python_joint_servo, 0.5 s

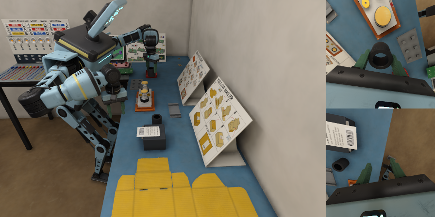R joints 114 79 -73 121 -83 102 -85, 397 -392 167, 0 0 -100, -79 -61 0, 53. L joints 135 42 -96 117 -76 90 136, 432 168 176, 0 1 -100, -88 47 0, 58. Torso joints 402. Base. Camera 768 -1100 700, -16 82 -55, 98 20 1
right.servo_j([1.983, 1.375, -1.266, 2.110, -1.452, 1.788, -1.487])
right.gripper.move(0.053)
left.servo_j([2.357, 0.737, -1.684, 2.043, -1.322, 1.563, 2.375])
left.gripper.move(0.058)
torso.move(0.402)
base.move(0.000, 0.000, 0.000)

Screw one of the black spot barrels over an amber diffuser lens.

right.servo_j([1.982, 1.375, -1.266, 2.111, -1.453, 1.788, -1.485])
left.servo_j([2.361, 0.445, -1.653, 2.026, -1.289, 1.497, 2.651])
left.gripper.move(0.054)
